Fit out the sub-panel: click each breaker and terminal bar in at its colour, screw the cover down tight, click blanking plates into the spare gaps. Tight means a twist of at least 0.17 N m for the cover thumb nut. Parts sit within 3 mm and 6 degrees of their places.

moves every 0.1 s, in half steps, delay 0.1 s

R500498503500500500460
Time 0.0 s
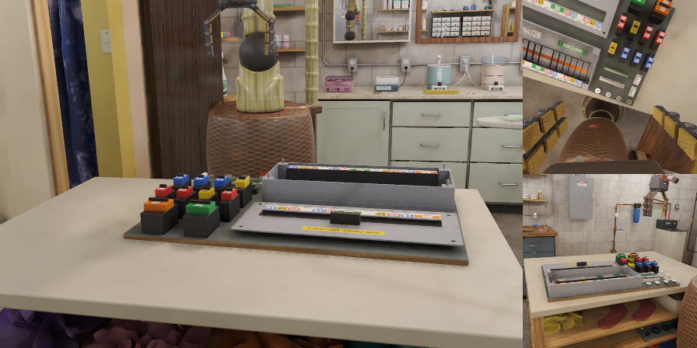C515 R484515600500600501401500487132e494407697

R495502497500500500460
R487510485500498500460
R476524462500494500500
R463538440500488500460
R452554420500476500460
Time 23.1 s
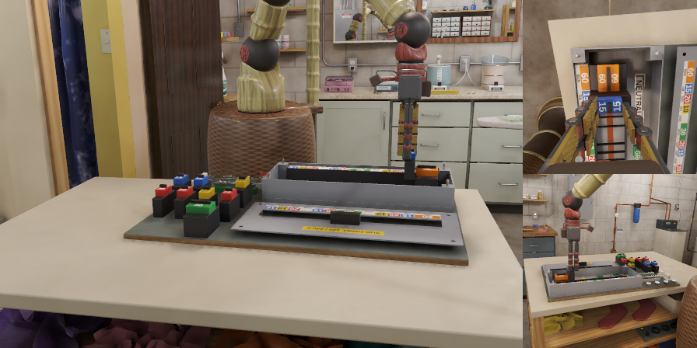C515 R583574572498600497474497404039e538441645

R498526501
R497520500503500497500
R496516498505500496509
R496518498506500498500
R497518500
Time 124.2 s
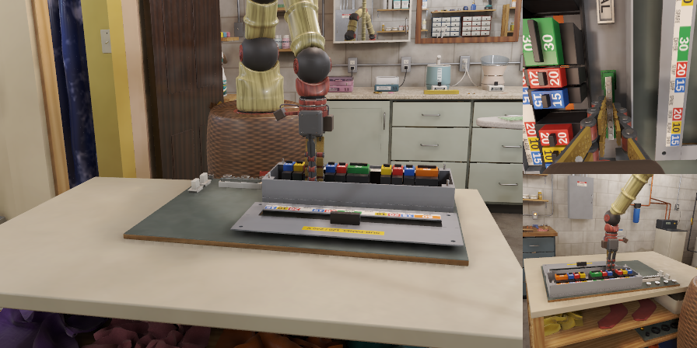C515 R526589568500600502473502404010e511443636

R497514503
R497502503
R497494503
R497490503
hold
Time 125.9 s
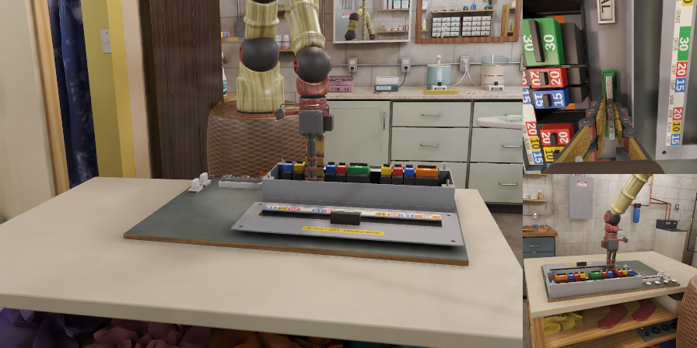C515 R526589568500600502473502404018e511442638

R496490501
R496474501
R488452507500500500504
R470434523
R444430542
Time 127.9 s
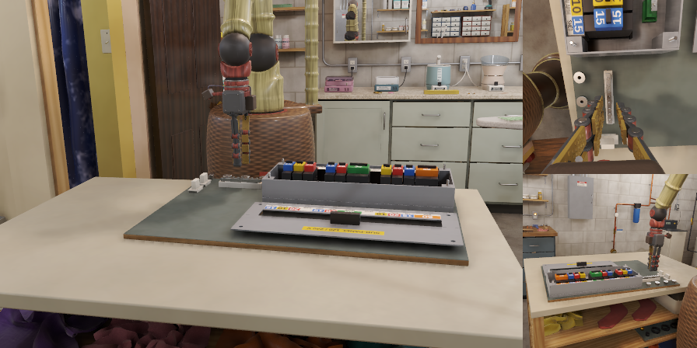C515 R481580602500600501473501404022e489425662

hold
R503498503
hold
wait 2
R498510501
R498524501
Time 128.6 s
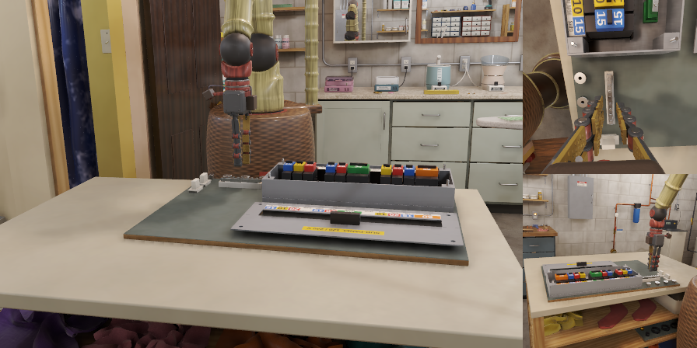C515 R482580602500600501473501404022e489426662

R498540501
R498544501500500500486
R500540503
R500528503499500498478
R500512503
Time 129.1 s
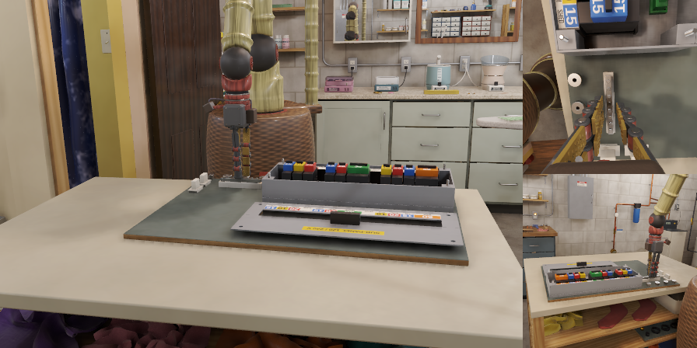C515 R481590602500600502473502404020e488431655

hold
R498496501498500501500
hold
hold
R501494502
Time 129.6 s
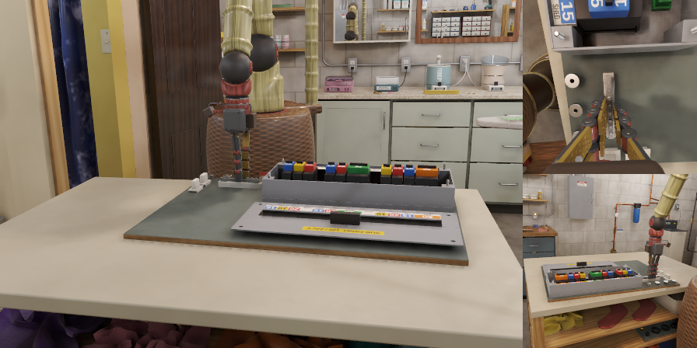C515 R481591602500600501473501404009e488432654

R501480502
R500460503
R501428502
R509406498
R542402481
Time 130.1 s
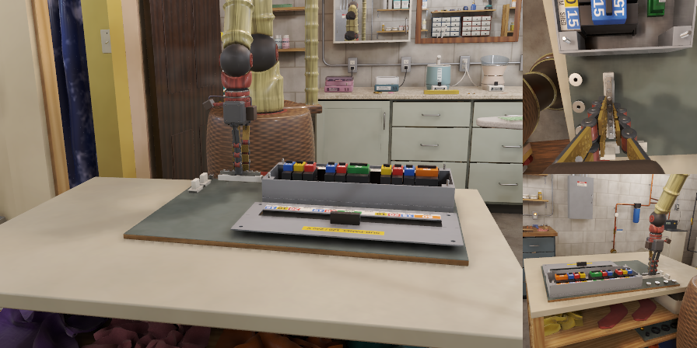C515 R482582602500600500473500404009e490425663

R579418463
R610446445
R624470436
R628490438
R628494438500500497500
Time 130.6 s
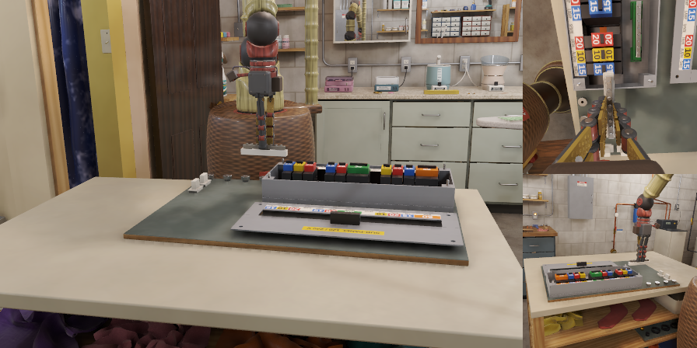C515 R504567590499600501473501404009e500423662

R628496441
R628496438
R626498439
R626498439500498497500
R627498436
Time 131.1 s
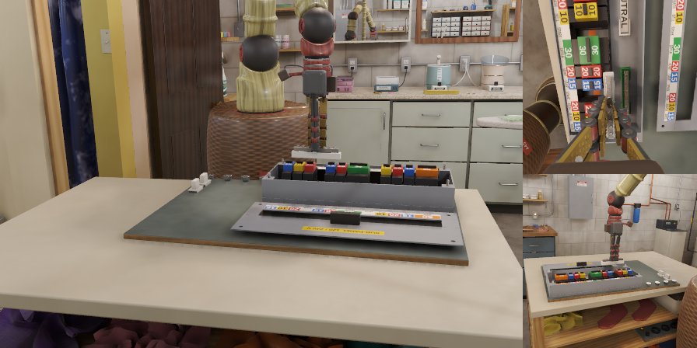C515 R535567575499600502473501404009e514431650

R627498436
R623500439
R617504444
R598514452
R576524463
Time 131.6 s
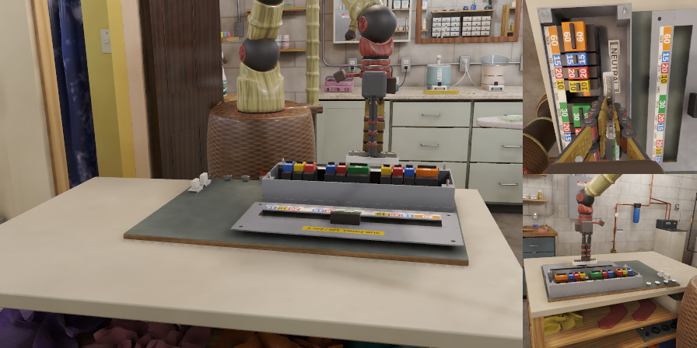C515 R566568559499600503473502404009e530443638

R546530477
R522526489
R506516498
hold
hold
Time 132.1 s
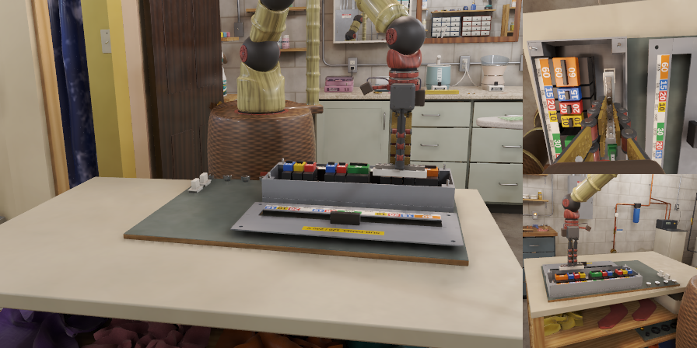C515 R574574554499600502473502404009e534449634

hold
hold
hold
hold
R496494501
hold
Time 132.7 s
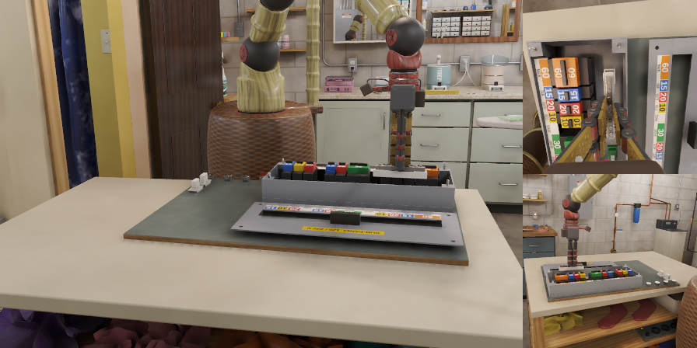C515 R574575554500600502473502404009e534449634

hold
hold
R497510503
R497524503
R497542503500502500500
R498548501499502498500
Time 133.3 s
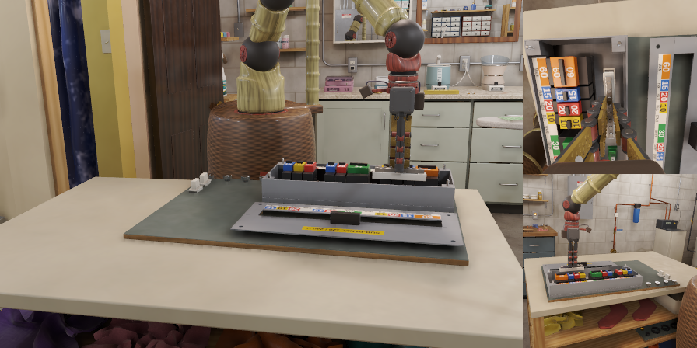C515 R574577555499600502473502404009e534451633

R498542504
R497528503
R497516503
R497518503500500500509
R498518501
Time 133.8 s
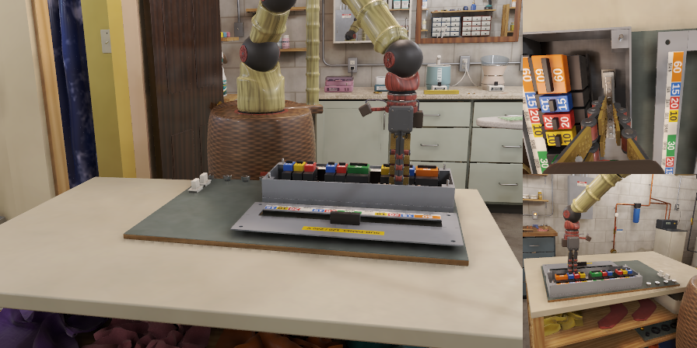C515 R574587555500600502473502404009e535456630

R497520503
R497520503
R495528504
R495530504
R497532505
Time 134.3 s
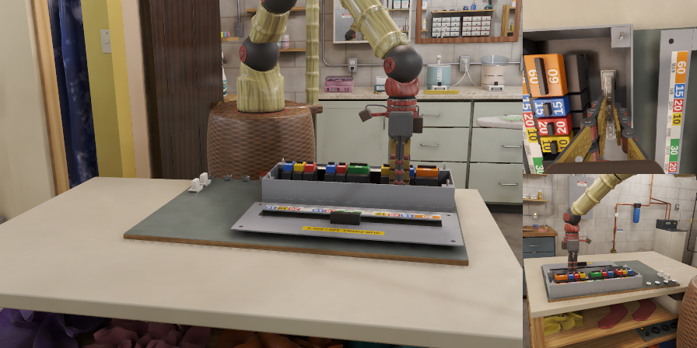C515 R574589554500600501473501404010e536458629

hold
R497526505
R495514504
R497500503
R497492503
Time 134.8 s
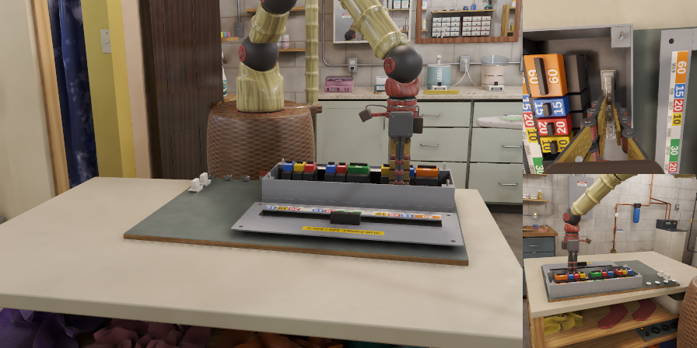C515 R574589554500600502473502404010e536458629

R497488503500500500510
R497488503499500498508
R497486503
hold
hold
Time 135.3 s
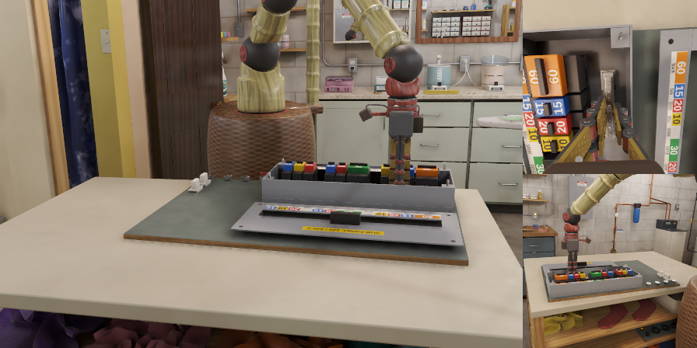C515 R574588554500600502473502404017e535456630

hold
hold
hold
hold
R497478503
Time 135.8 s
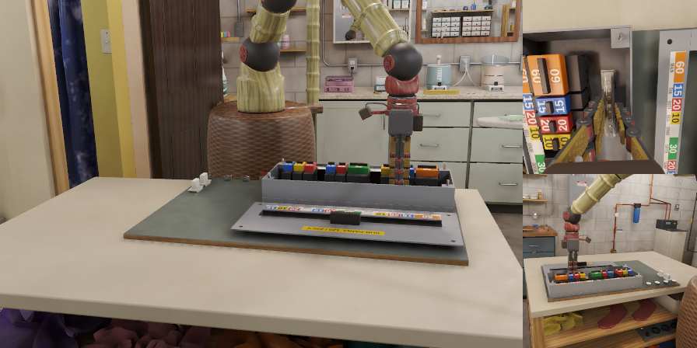C515 R574588554500600502473502404018e535456630

R496458501500500500510
R487430490
R471418477
R446430444
R418458414500500500500
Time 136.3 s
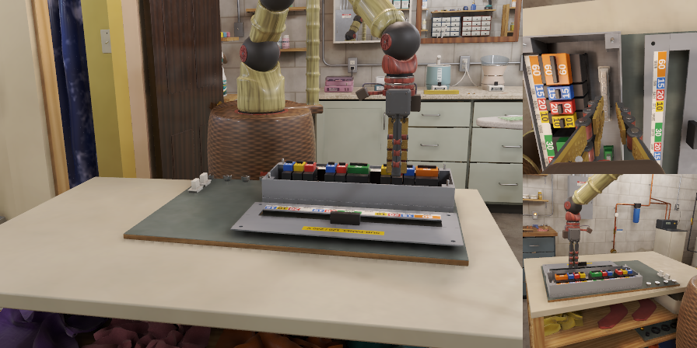C515 R569573549500600501473501404027e531450632

R403488399
R401496393498500501500
R404500397
R408502405
R419512419
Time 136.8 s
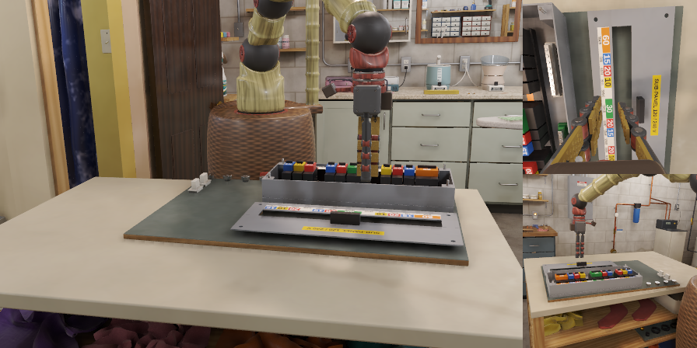C515 R546572523500600502473502404028e520462617

R436524436
R462530461
R483528483
R495516497
R497502503
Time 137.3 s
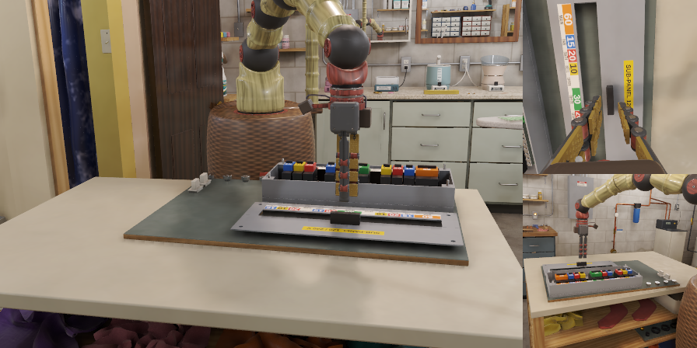C515 R537579513500600502473502404028e517472611

hold
hold
hold
R498508501498498501500
R498518501
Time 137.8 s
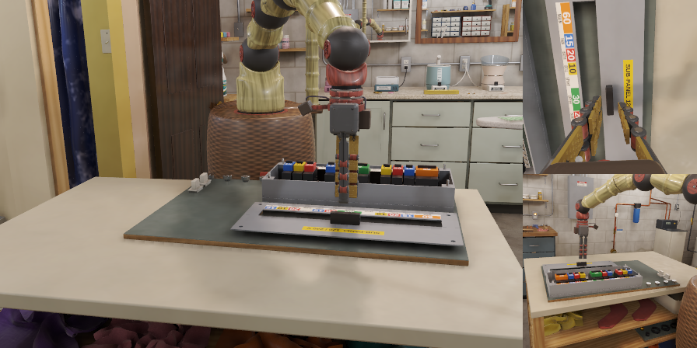C515 R537579513500600501473501404028e517473610

R500534503
R498538501499500498479
R497536503
R497522503
hold
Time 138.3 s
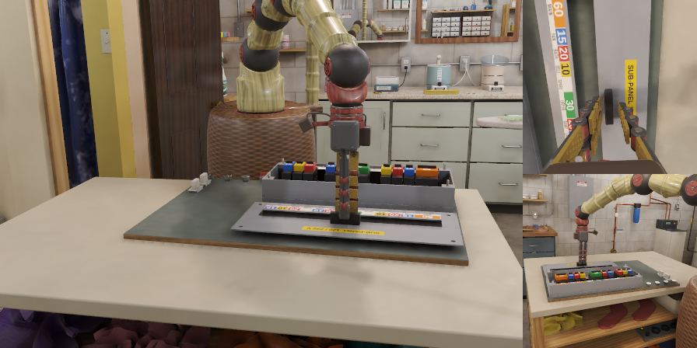C515 R537588513500600500474500404023e517477609

hold
hold
R498496501500500500493
R498496501500500500493
R497492503500500500493
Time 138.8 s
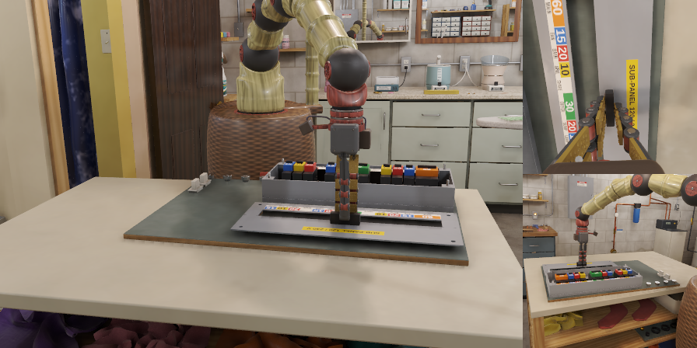C515 R537589513500600500473500404013e517477609

R497480503
R498462504
R502432514
R506414529
R509412552
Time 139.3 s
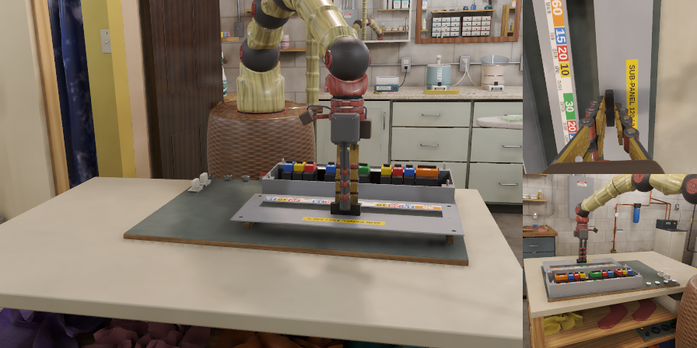C515 R538579515500600500473500404013e517469613

R514424567
R518446578
R521462584
R523478590
R521482591
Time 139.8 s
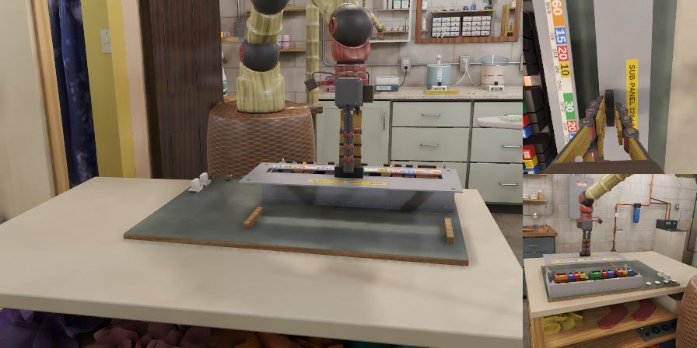C515 R543568534500600499473499404013e518450627

R521488594
R521492594
R523494593
R523494590
R522492586
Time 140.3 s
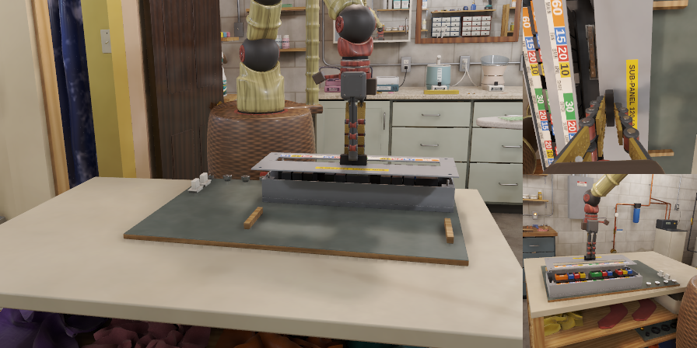C515 R549567557500600499473499404013e520438641

R518494578
R513496559
R506500539
R501498517
R498496507
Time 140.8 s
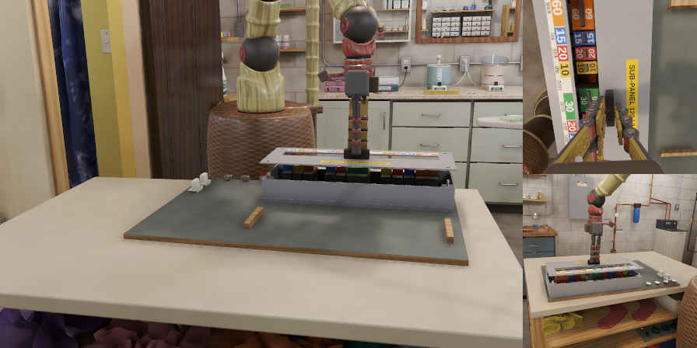C515 R552568570499600500473500404013e521434648

hold
hold
hold
hold
R498508501
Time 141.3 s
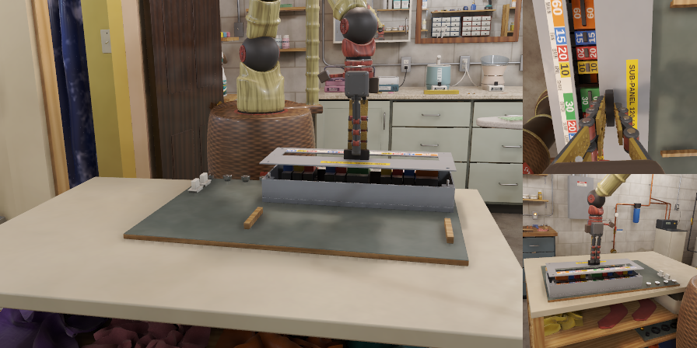C515 R552568570499600500473500404013e521434648

R501522502
R501528502502500499500
R500520500
R497512503
R495512504
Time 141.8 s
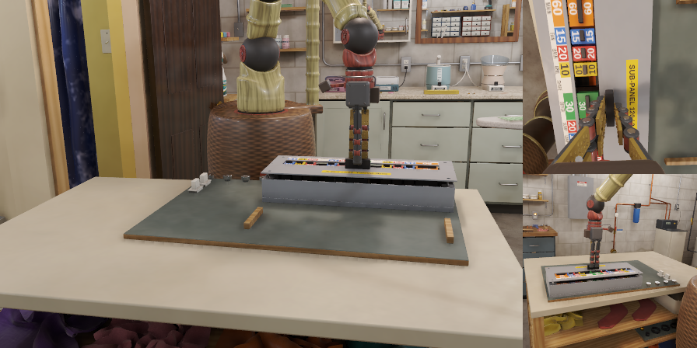C515 R553575570499600501473501404013e522437645

R498512504
R498510501
hold
hold
hold
R497500503500500500510
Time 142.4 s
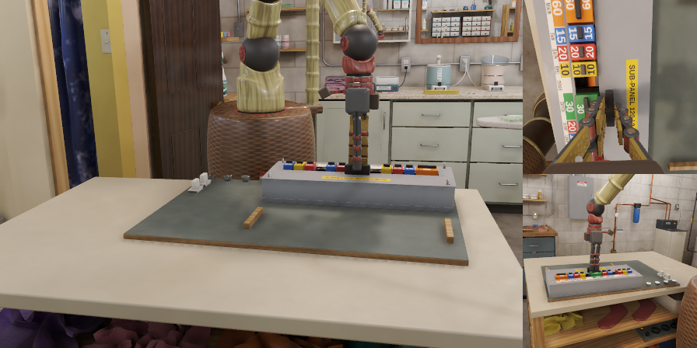C515 R553577570500600501473501404013e523438644

R497500503500500500507
hold
hold
hold
hold
R498488504
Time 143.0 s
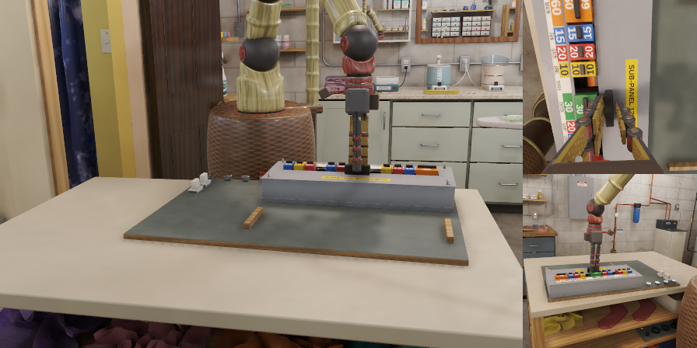C515 R553578570500600501473501404020e523439643

R498472504
R483456514500498500517
R456448534500496500500
R422458557500490500500
R398476574500480500500
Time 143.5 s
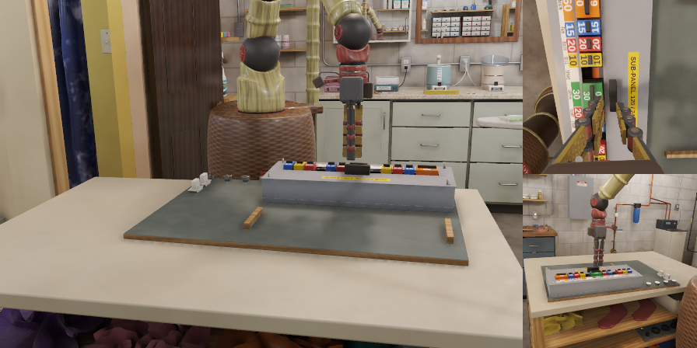C515 R546569576500600500476500403026e517431651

R386492585500472500500
R383498587501470502500
R383502587501468502500
R383508587501468502500
R384518586501468502500
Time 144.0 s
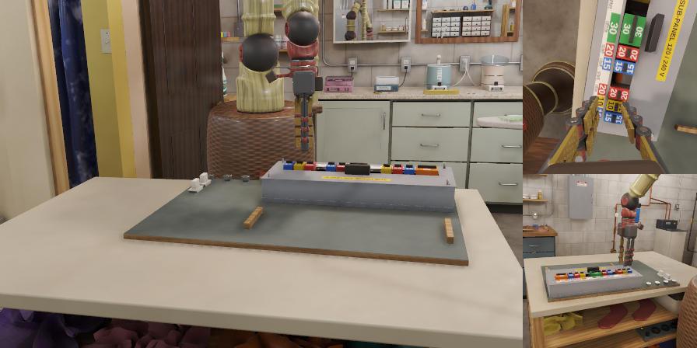C515 R520569595501600500499500400037e506423664

R390534584501470502500
R409550568501476502500
R433564548
R461562528500494503500
R480550514
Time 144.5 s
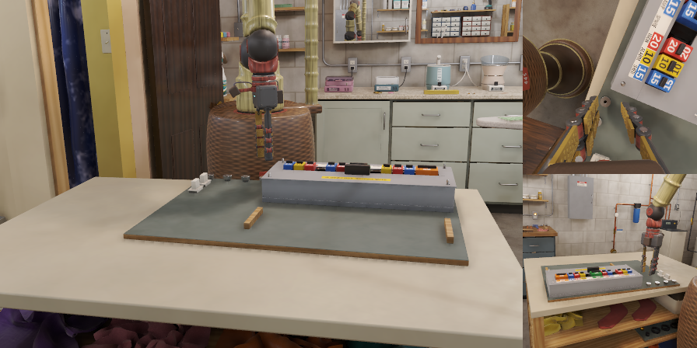C515 R498582612501600501518500402037e496424668

R492530506
hold
hold
hold
hold
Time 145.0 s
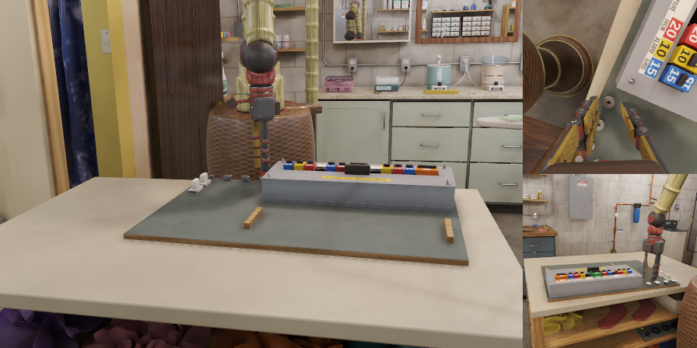C515 R497586613500600500519500402037e496426665

hold
hold
R500498500
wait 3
R498508504
R498518504
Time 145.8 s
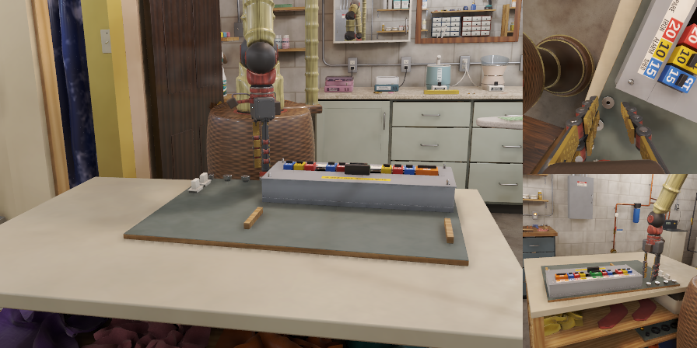C515 R497586612500600500519500402037e496426665

R498532504501500502500
R498534501501500502485
R500530503
R500520503499500498480
R498508504
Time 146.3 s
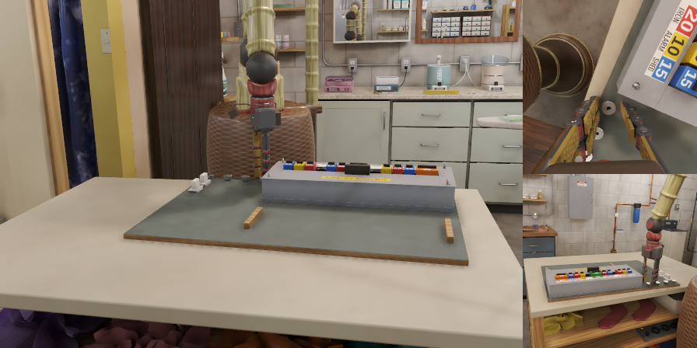C515 R497594612499600501519502402037e496431658

hold
R498498501500500500500
hold
hold
hold
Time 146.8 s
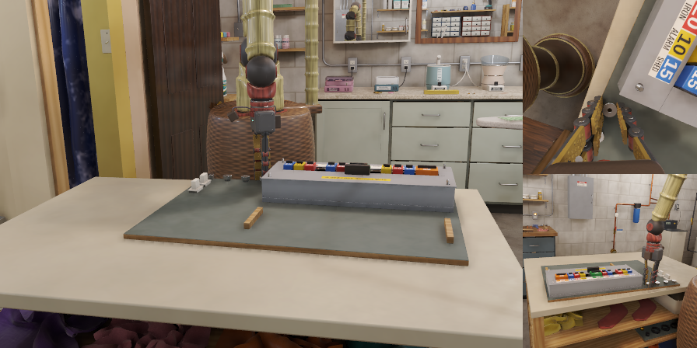C515 R497595613500600501519501402022e496431658

R498498501500500500494
R498496501
R498482501
R498466501
R501442502500498500500
R504428502500490500500
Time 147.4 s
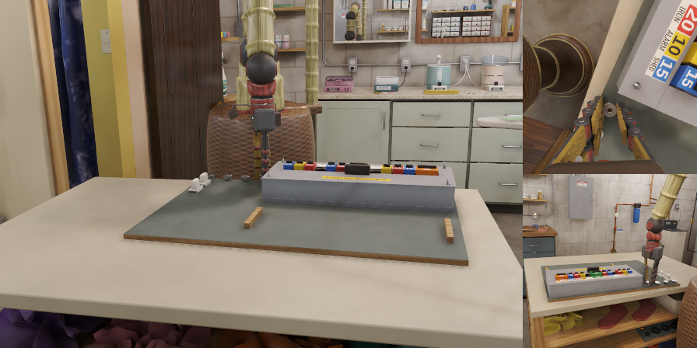C515 R497591613500600501519501402022e496428662

R506426498500466500500
R506440498500438500500
R510452497502420499500
R515458496502414499500
R522462489500412500500
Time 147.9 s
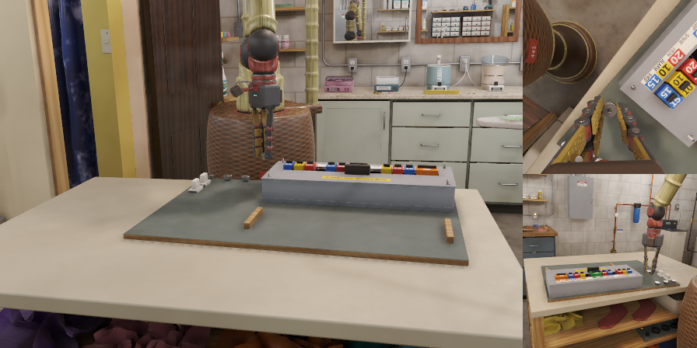C515 R499576612500600501559501419022e497421673

R528472487500412500500
R536484483500412500500
R537494482502418499500
R534502485500442497500
R527504488500468497500
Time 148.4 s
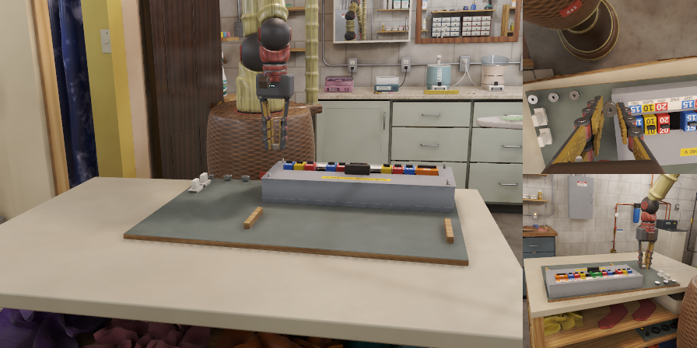C515 R507572608499600502598501479022e500421672

R515502496499488498500
hold
hold
hold
hold
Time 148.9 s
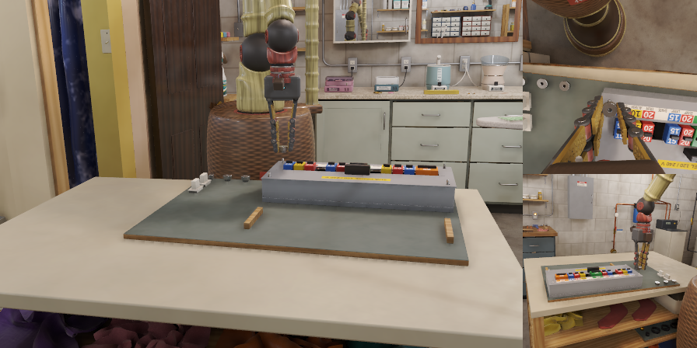C515 R510572606500600501599500488022e501421671

hold
R497508500
R496516501
R496522501
R497518500
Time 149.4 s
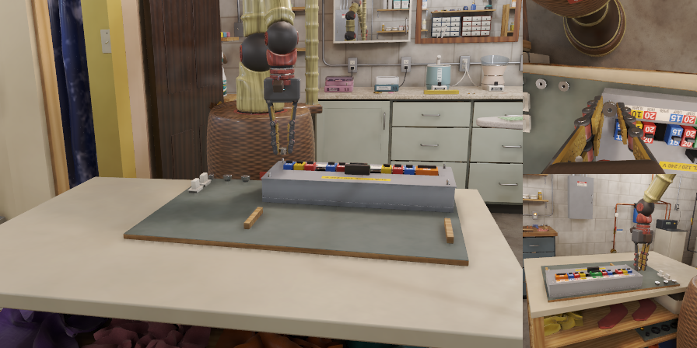C515 R510575606500600501599501488022e501422668

R498516501
R497514503
hold
hold
R498512504
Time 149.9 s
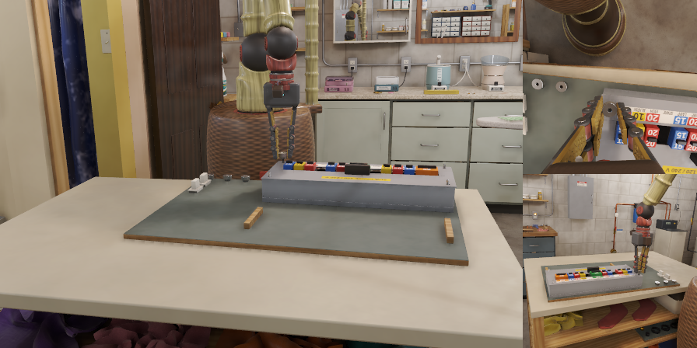C515 R510577606500600501599500488022e501423667

R498512504
hold
R498504504
R498490504
R498476504
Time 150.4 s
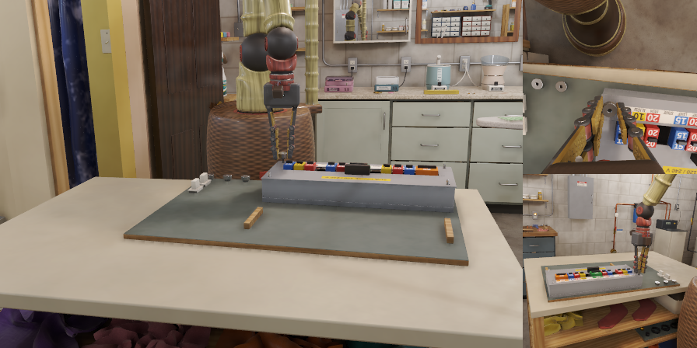C515 R510577606500600501599501488022e501423667

R498466504
R498470507
hold
hold
hold
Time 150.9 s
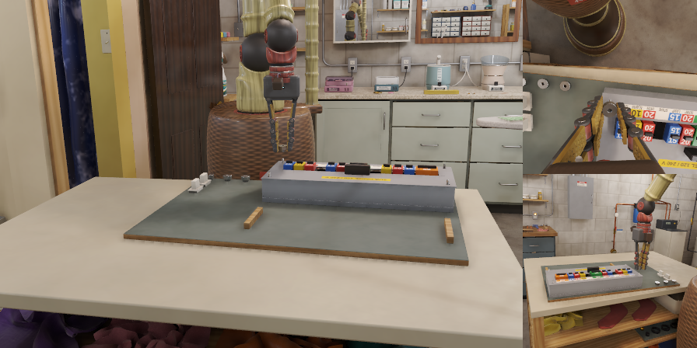C515 R510572607500600501599500488022e501421671

hold
R497506500
R497516500
R497522500
R497518500
